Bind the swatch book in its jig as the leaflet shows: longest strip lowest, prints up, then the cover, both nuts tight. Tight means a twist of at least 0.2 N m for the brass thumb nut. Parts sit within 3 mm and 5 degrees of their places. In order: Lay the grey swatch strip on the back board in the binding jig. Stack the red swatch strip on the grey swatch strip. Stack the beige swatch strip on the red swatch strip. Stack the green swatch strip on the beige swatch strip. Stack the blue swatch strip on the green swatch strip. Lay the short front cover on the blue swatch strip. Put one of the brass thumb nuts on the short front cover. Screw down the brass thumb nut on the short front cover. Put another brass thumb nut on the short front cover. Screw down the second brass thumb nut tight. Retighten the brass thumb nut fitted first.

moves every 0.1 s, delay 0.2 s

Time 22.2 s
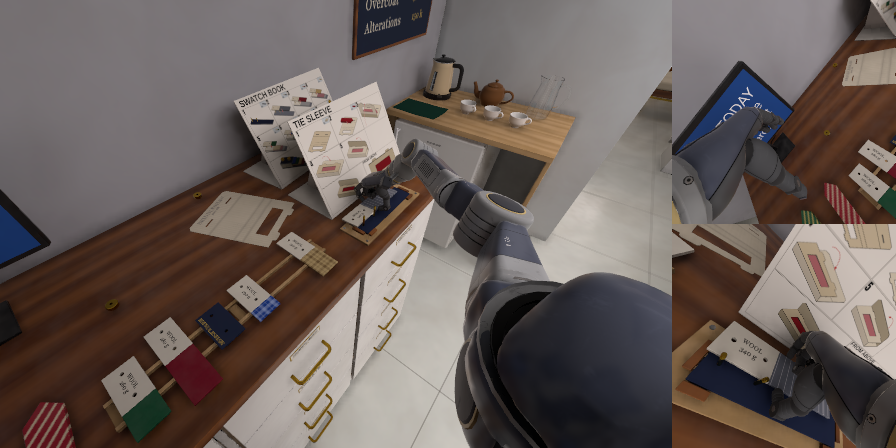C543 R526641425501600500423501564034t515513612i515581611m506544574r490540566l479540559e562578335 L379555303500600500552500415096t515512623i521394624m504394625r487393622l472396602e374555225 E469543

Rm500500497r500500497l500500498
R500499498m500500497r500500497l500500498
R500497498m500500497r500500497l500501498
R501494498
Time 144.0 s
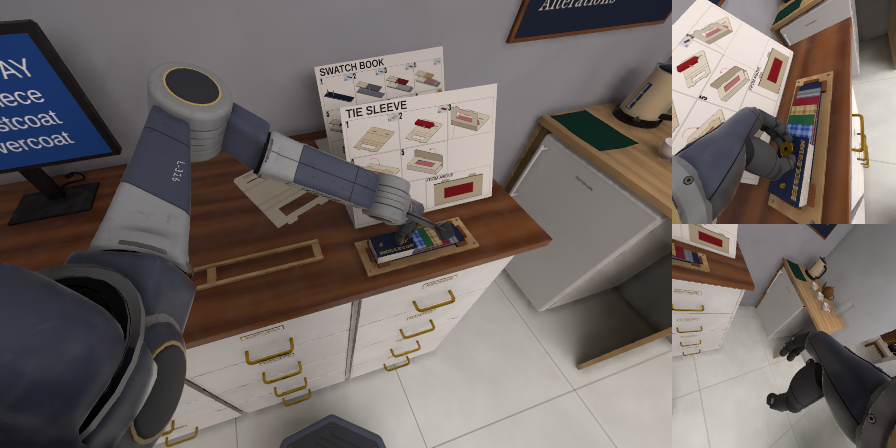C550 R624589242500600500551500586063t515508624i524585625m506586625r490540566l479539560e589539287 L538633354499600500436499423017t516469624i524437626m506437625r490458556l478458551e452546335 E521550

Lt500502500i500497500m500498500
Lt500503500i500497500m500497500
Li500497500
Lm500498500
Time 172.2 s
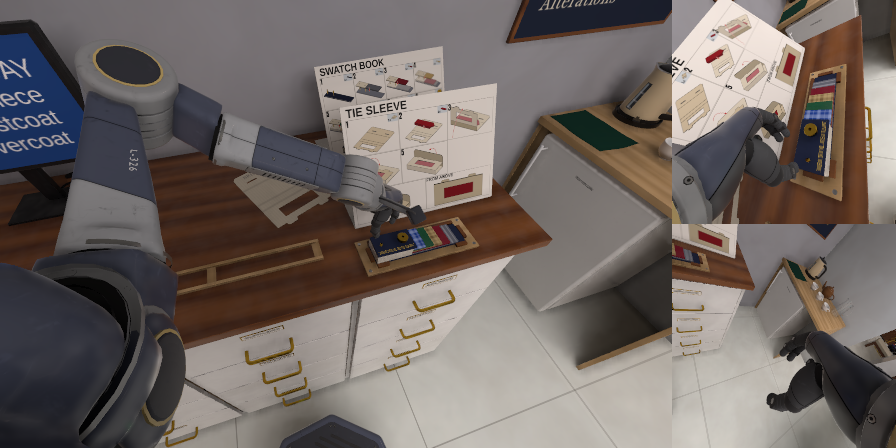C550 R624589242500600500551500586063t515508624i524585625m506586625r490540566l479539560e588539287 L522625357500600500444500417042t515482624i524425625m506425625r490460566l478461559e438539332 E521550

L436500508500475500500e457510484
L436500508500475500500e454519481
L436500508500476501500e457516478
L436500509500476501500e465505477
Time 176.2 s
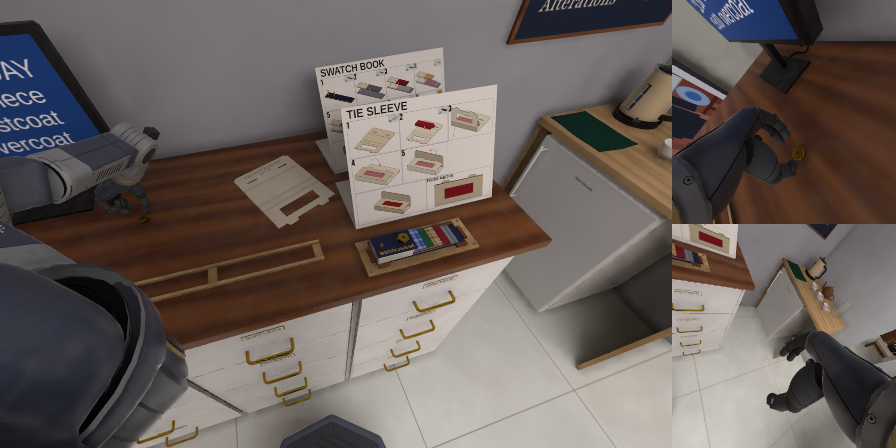C550 R624589243500600500551500586063t515508624i524585625m506586625r490540566l479539560e589539287 L368636379500600500600500494034t515478624i524428625m506429625r490460566l478461559e392555303 E521550

L501517499t500497500i500501500m500502500
L500512498t500501500i500499500m499500500
L500507498t500497500i500501500m500502500
Lt500498500i500502500m500503500
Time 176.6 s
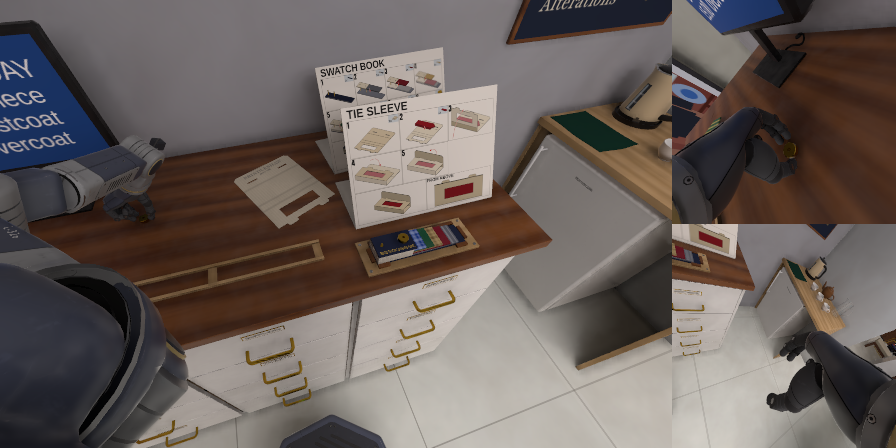C550 R624589243500600500551500586063t515508624i524585625m506586625r490540566l479539560e589539287 L368644378500600500600500495030t515475624i524430625m506431625r490460566l478461559e393560304 E521550

Lt500491500i500511500m500505500
Lt500497500m500505500
L501499499t500497500i500505500m500505500
Li499501500m500501500
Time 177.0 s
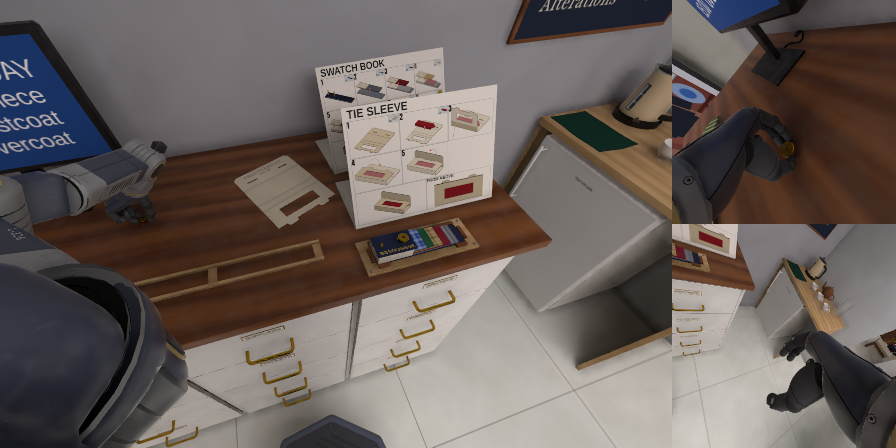C550 R624589243500600500551500586063t515508624i524585625m506586625r490540566l479539560e589539287 L368645378500600500600500495021t515471624i524435625m506435625r490460566l478461559e393561304 E521550

Lt501492498i499502499m500502499r500499499l500500499
Lt501489497i499504498m500503498r500500497l501500497
hold
L501495498t501490498i499506499m500504499r500500497
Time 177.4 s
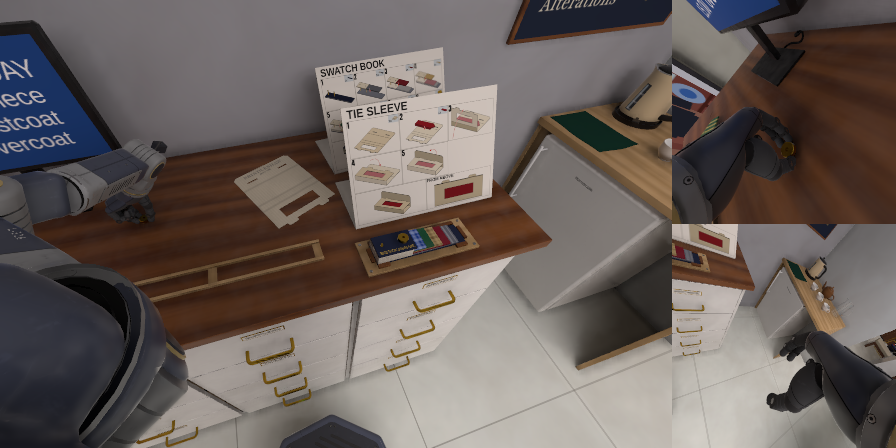C550 R624589243500600500551500586063t515508624i524585625m506586625r490540566l479539560e589539287 L368645379500600500600500495019t515471624i524436626m506437625r490460565l478461559e393561304 E521550

L502489498m500504499r500500497l501500498e500492502
L507480497l500500498e498485499
L515472496r500500497l500500498e498481497
L525468494l500500498e498478495
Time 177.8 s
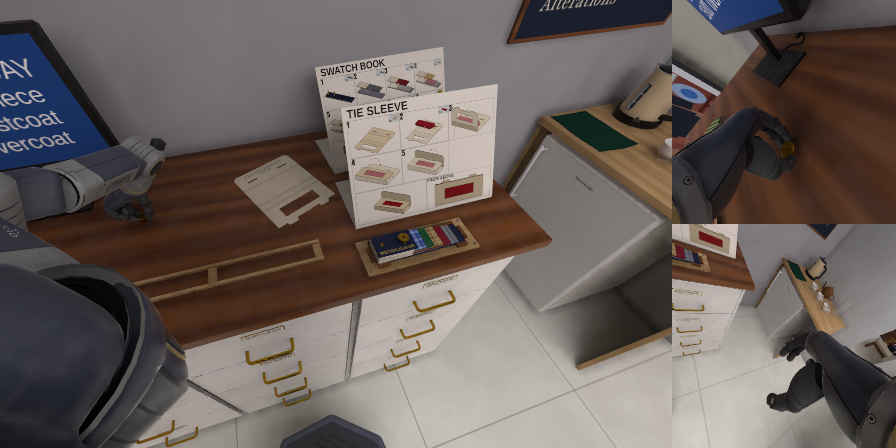C550 R624589242500600499551500586063t515508624i524585625m506586625r490540566l479539560e589539287 L369642378500600500600500495019t515470624i524436626m506437625r490460561l479461556e393559304 E521550

L534468491500501500500t501490497i499507498m500505498r500499497l500499498e500477498
L545475489t501488497l500499498e502479499
L554484488499501500500t501487496i499508497m500506497l500499498e506485505
L561492488499502499500t501486496r499499499e509493511
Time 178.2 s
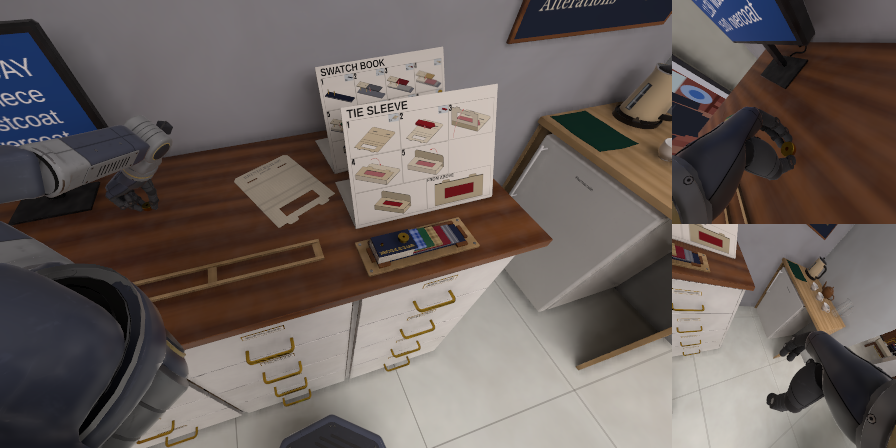C550 R624588243500600499551500586063t515508624i524585625m506586625r490540566l479539560e589539287 L381629376499600501600501494018t515470624i524436626m506437625r490460558l479460553e392550302 E521550

L564497487l500499499e512496515
L565499487500502500500m499505498r500499499
L564499486r500499499
L564500486e522504525
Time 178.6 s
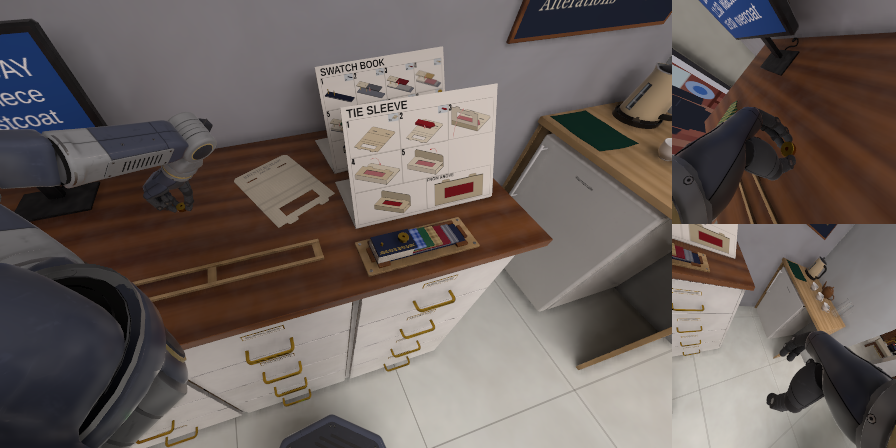C550 R624588243500600499551500586063t515508624i524585625m506586625r490540566l479539560e589539287 L407626371500600500600500491018t515470624i524437625m507437625r490459557l478459551e395545306 E521550

L565500486499502499500e528504528
L564500486e531506528
L564500486500502500500t502489497m500504499r500499499e535508528
L564499486t502490497i499506499e538510527
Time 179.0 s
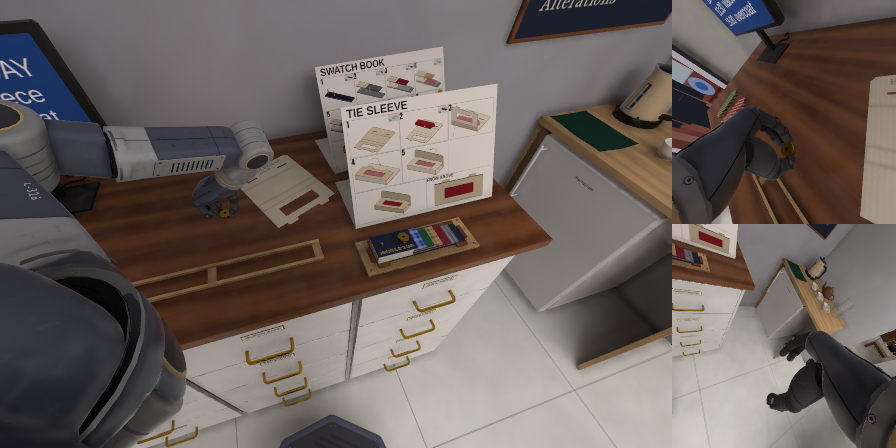C550 R624588242500600500551500586063t515508624i524585625m506586625r490540566l479539560e589539287 L436626365500600500599500489018t515470624i524437625m506437625r490458556l478458551e404546316 E521550

L564499486500501499500m500503499e544510526
L563500486499502499500t501490497e550498523
L563500486t501491498e559487520
L563499487500501500500t501490497m500505498e559490515
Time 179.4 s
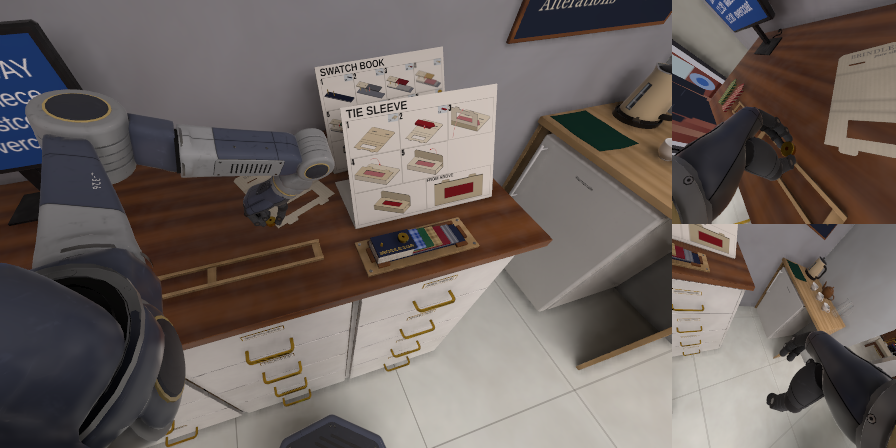C550 R624589242500600500551500586063t515508624i524585625m506586625r490540566l479539560e589539287 L464626360500600500599500487018t515470624i524436626m506437625r490457556l478458551e421550328 E521550

L563499486500502500500t501488497i499508497e562494510
L563499486t501486496m500506498e561500505
L562498487500501499500e559503500
L558500487500502499500i498508498e556502495
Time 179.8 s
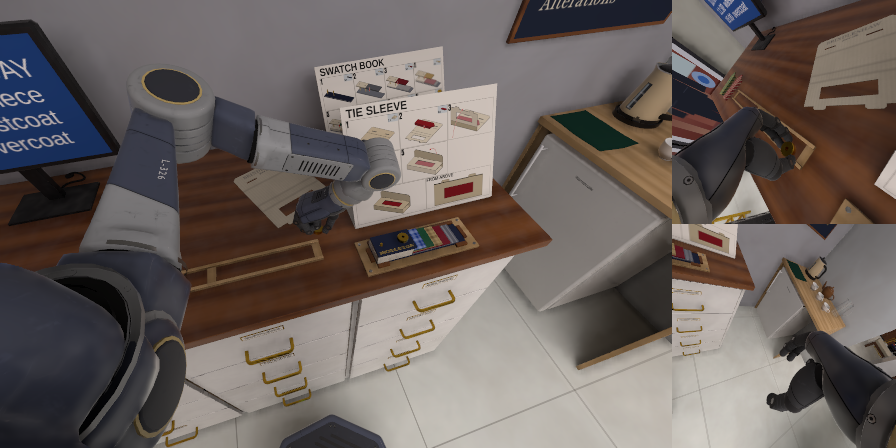C550 R624589242500600500551500586063t515508624i524585625m506586625r490540566l479539560e588539287 L491626354499600500599501484018t515470624i524437625m506437625r490457556l478458551e446546335 E521550

L552500488e552501491
L542499490e543504490
L532499492500501499500
L520499495
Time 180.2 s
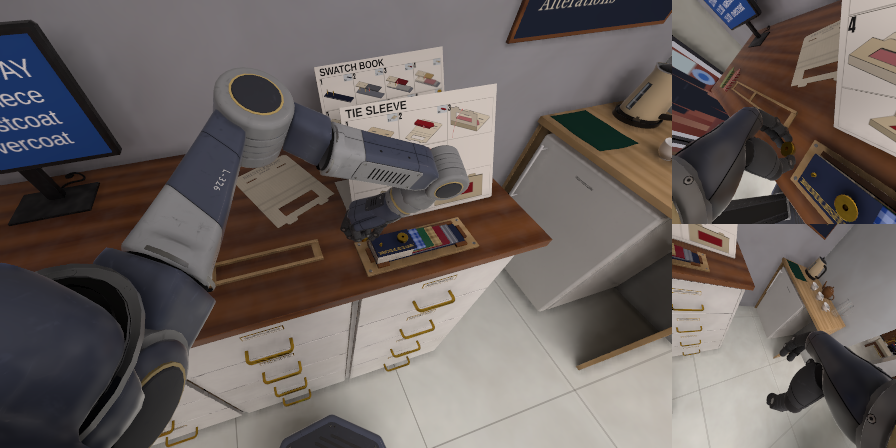C550 R623589242500600500551500586063t515508624i524585625m506586625r490540566l479539560e588539287 L516626349500600500598500482018t515470624i524436626m506437625r490457556l478458551e471546333 E521550

L511500497t501489497i499507498m500504499
L504500498t501491498i499506498m500503499
hold
hold
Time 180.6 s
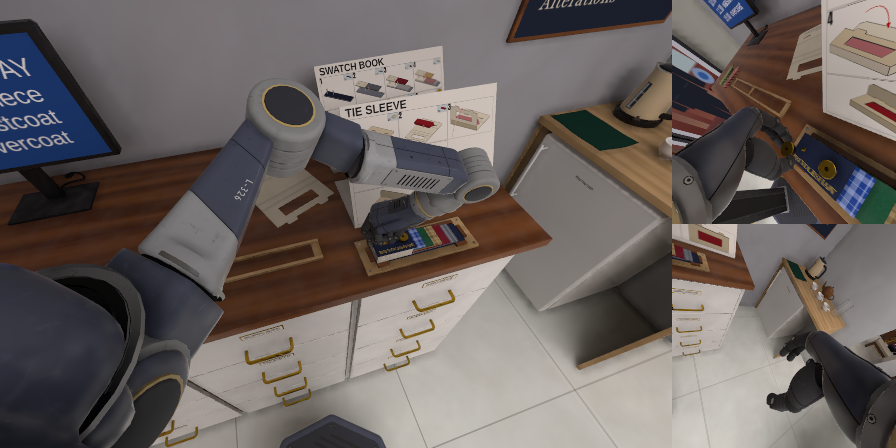C550 R623588242500600500551500586063t515508624i524585625m506586625r490540566l479539560e588539287 L525626348500600500598500482018t515470624i524436626m506437625r490457556l478458551e481548330 E521550

hold
hold
L498499500
L497499501
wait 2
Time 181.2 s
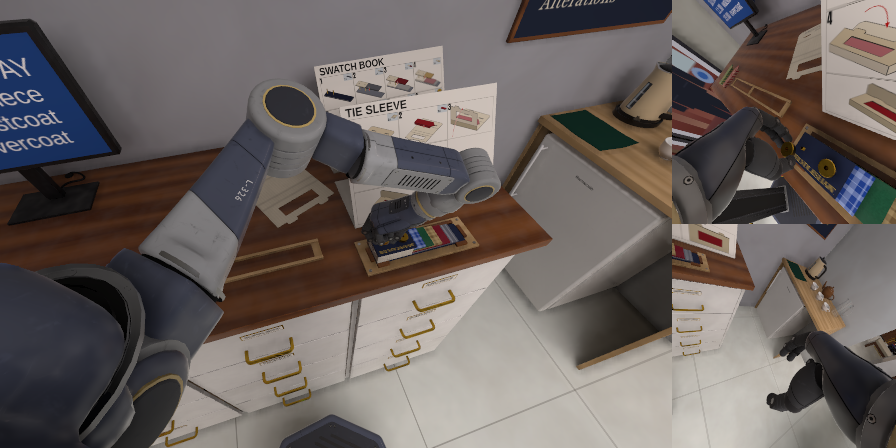C550 R624588242500600500551500586063t515508624i524585625m506586625r490540566l479539560e588539287 L525625348500600500598500482018t515470624i524437625m506437625r490457556l478458551e481548330 E521550

L498500499
hold
hold
Le497514503
Le495521504
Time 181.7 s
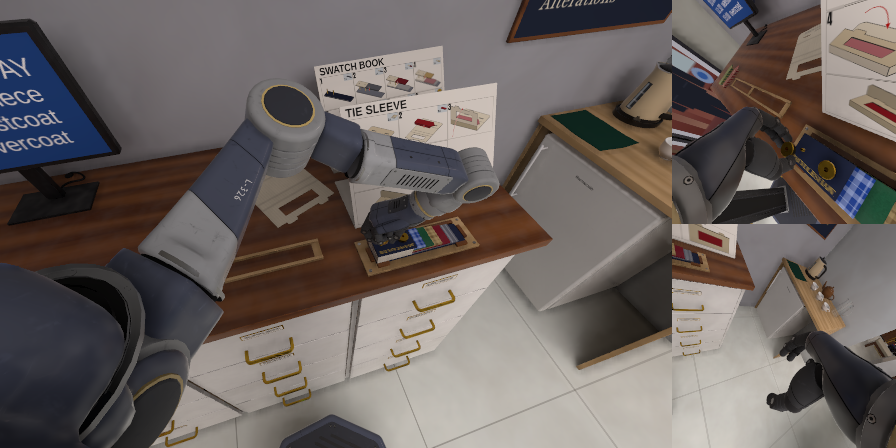C550 R624588242500600500551500586063t515508624i524585625m506586625r490540566l479539560e588539287 L525626348500600500598500482018t515470624i524437625m506437625r490457556l478458551e481548330 E521550

Re498501501 Le495523503
Re498502501 Le496524502
Le497521501
hold
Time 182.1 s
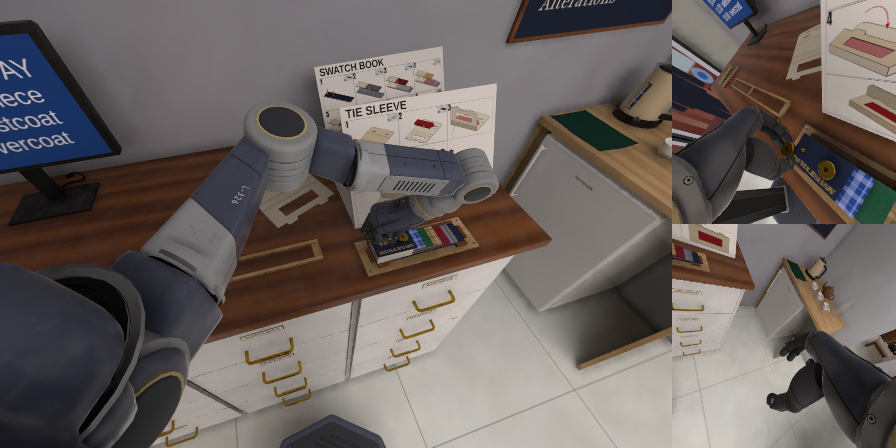C550 R624589242500600500551500586063t515508624i524585625m506586625r490540566l479539560e588539287 L525626348500600500598500482018t515470624i524437625m506437625r490457556l478458551e478556332 E521550

hold
hold
hold
L499501502
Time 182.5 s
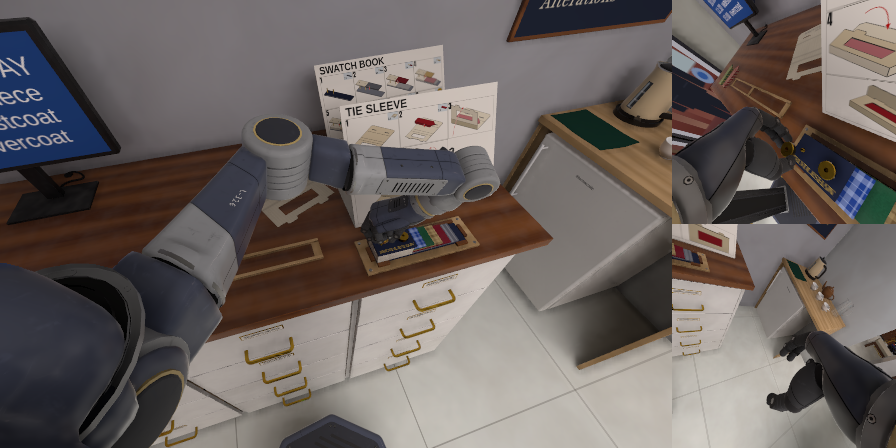C550 R624588242500600500551500586063t515508624i524585625m506586625r490540566l479539560e588539287 L525625348500600500598500482018t515470624i524437625m506437625r490457556l478458551e477560332 E521550

L499504505501500500500e504497498
Re499500502 L499507505e505496498
L499509504t501489497e505497498
L499508502e504501499
L499505501e504498499
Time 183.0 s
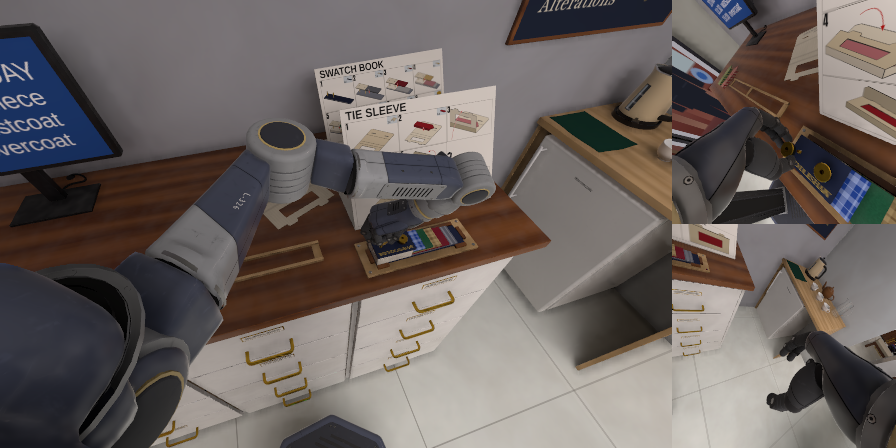C550 R624590242500600500551500586063t515508624i524585625m506586625r490540566l479539560e589540287 L525629350500600500598500482018t515470624i524437625m506437625r490457556l478458551e478561332 E521550

L498505499e504497499
L498503499e504495499
L498504499
L499502500
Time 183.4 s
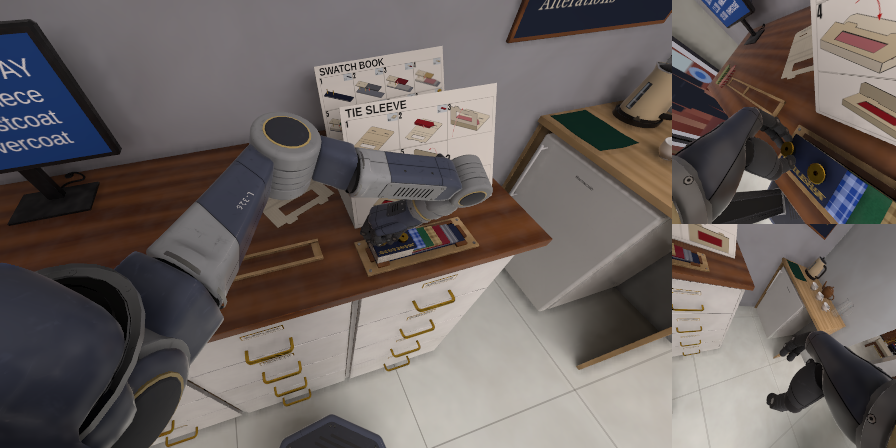C550 R624589242500600500551500586063t515508624i524585625m506586625r490540566l479539560e588539287 L525631351500600501598500482018t515470624i524436625m506437625r490457556l478458551e480559331 E521550

L499501499
hold
hold
hold
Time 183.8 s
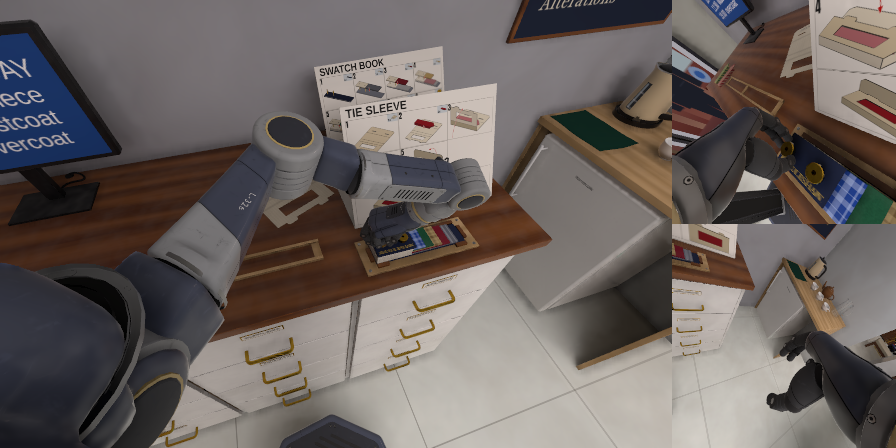C550 R624589242500600500551500586063t515508624i524585625m506586625r490540566l479539560e589539287 L525632351500600501598500482018t514470624i524436625m506437625r490457556l478458551e480559331 E521550

hold
Lt502491498
L499500498
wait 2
Lt501490497i499507498
Lt501488497i499508498m500504499
L499500499500508500500t501487496m500505498
L498500499500521500500t501488497
L498500499500535500500t501490497m500504498e486488505
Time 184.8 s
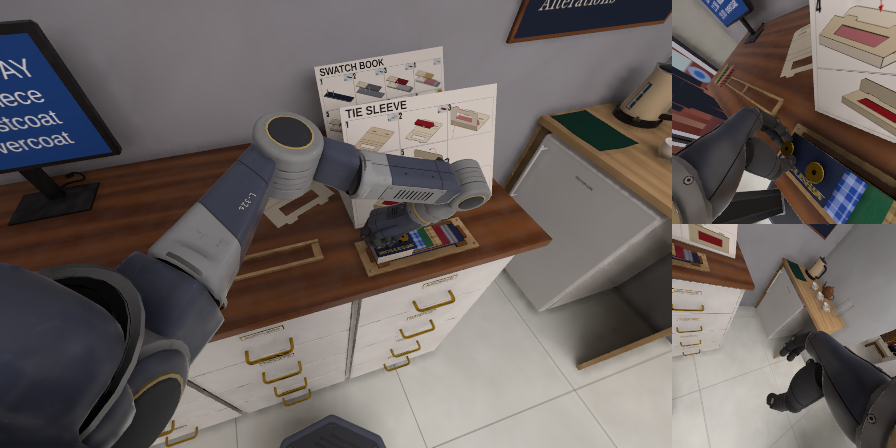C550 R624589242500600500551500586063t515508624i524585625m506586625r490540566l479539560e589539287 L525632350500600501598500480018t515470624i524436626m506437625r490457556l478458551e480559331 E521550

L498500500500546500500t500492498i499507498m500503499
L499500500500553500500t500493498i499506498m501502499e472481507
L499500500500555500500t500492498e466478506
L499500500500555500500t501490497i498506498m500504499e463478504
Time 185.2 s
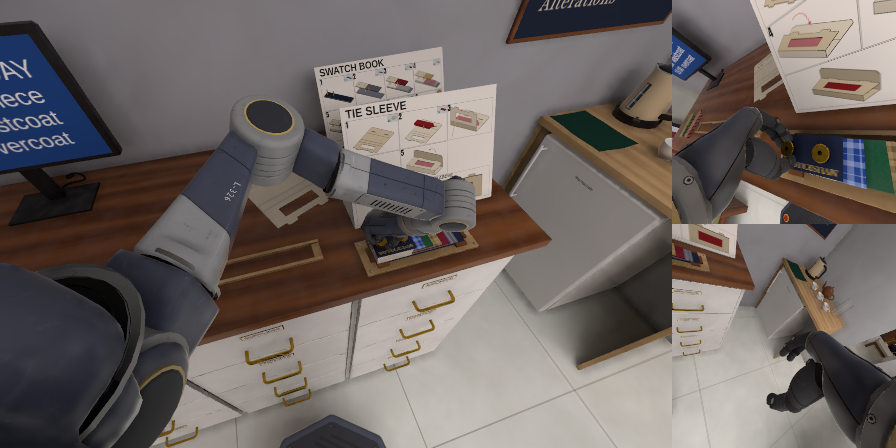C550 R624589242500600500551500586063t515508624i524585625m506586625r490540566l479539560e589540287 L525633351500600500571500430018t515470624i524436626m506437625r490457556l478458551e474554333 E521550

L499500499500555500500t501488497i498507498
L499500499500555500500t501487496e453484500
L499500499499556500500t501487496i499508498m500505498e455483496
L499500499499551500500
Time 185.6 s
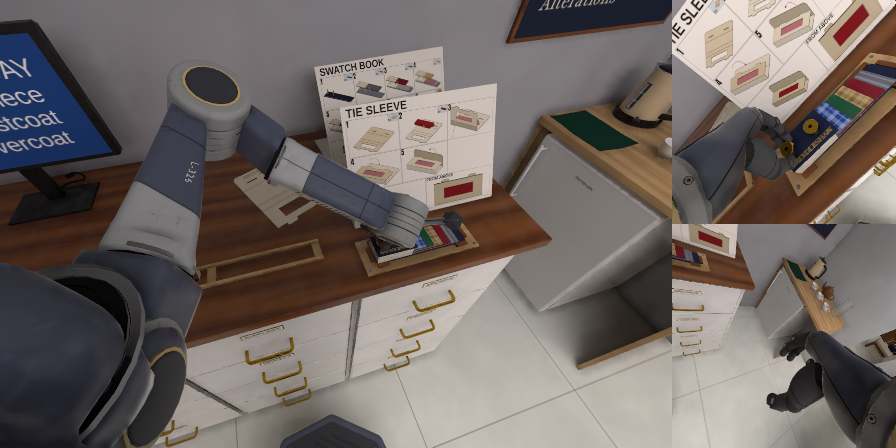C550 R624589242500600500551500586063t515508624i524585625m506586625r490540566l479539560e589539287 L525633351500600500495500400018t515470624i523436625m506437625r490457556l478458551e458545335 E521550

L499500499500541499500e474488494
L499500499500527499500t500494499i499504499m500503499
L500500499500512499500t500501500i499500500m500501500
L500500499t500502500i500499500m500499500
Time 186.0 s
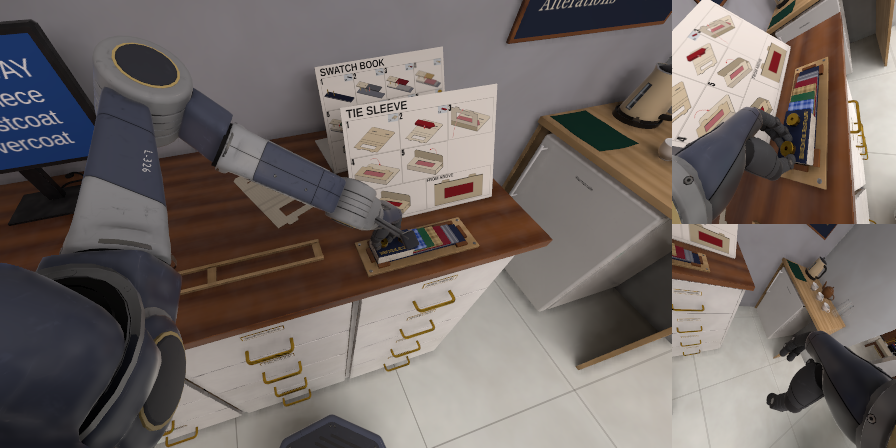C550 R624589242500600500551500586063t515508624i524585625m506586625r490540566l479539560e589540287 L525633351499600501432500427018t515469624i524436626m506437625r490457556l478458551e442538333 E521550

Lt500503500i500497500m500497500
Li500497500m500497500
Lm500498500
hold
Lt500501500m500499500r500501504l500500502
Lm500499500l500501503
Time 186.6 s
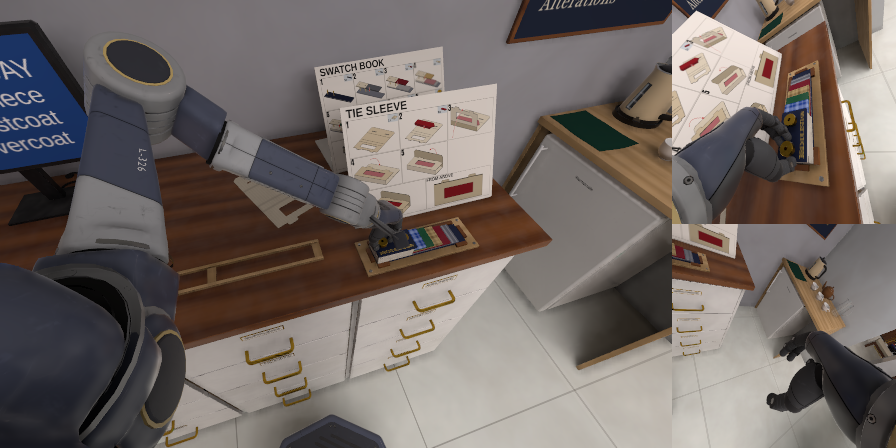C550 R624589242500600500551500586063t515508624i524585625m506586625r490540566l479539560e589539287 L525633351500600501428500431025t515473624i523432626m506433625r490457556l478458551e440537332 E521550

Lt500501500r500502507l501503504
Lt500501500l501502505
Lr500500504l500500503
Lr500500502l500500503
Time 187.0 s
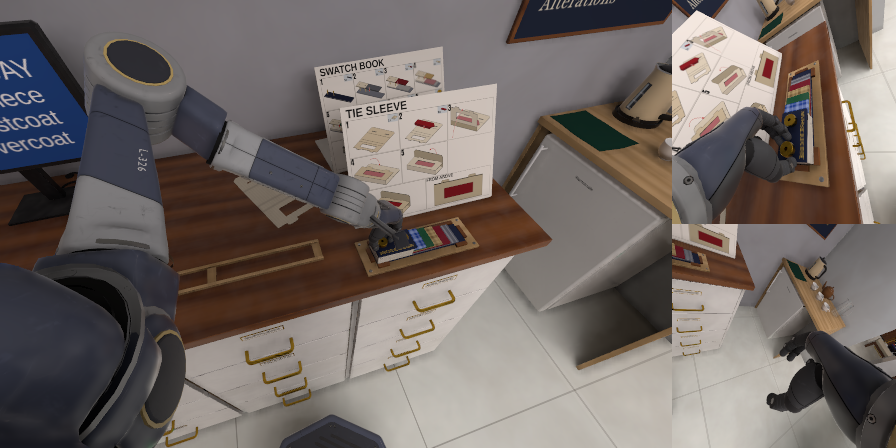C550 R624589242500600500551500586063t515508624i524585625m506586625r490540566l479539560e589539287 L525633351500600500428500430026t515474624i523432626m506432625r490459562l479461555e440537332 E521550

L499499498500493500500r500500502
L499499498500480500500e510508503
L500500498500466500500r500500502l500500501
L501500498500454500500e535516507
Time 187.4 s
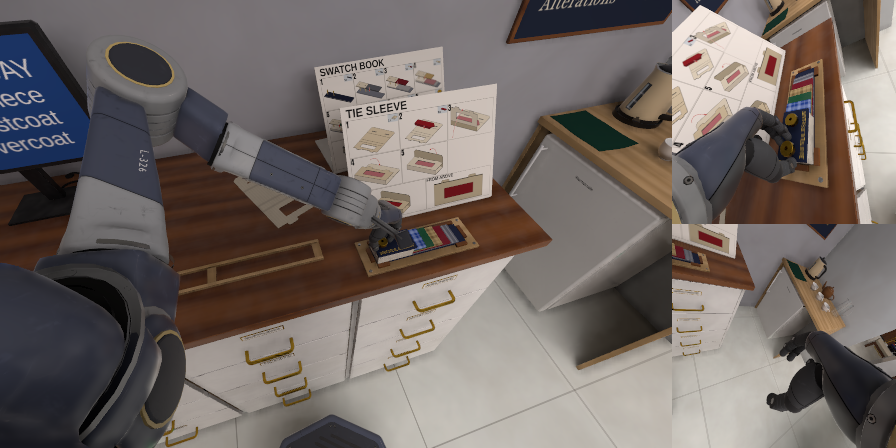C550 R624589242500600500551500586063t515508624i524585625m506586625r490540566l479539560e589539287 L525633350500600500434500425027t515474624i523432626m506432625r490459565l478461558e440538332 E521550

L501499499500447500500
L501499500500445500500e547519503
L500500499500445501500e548518499
L500500499500445501500
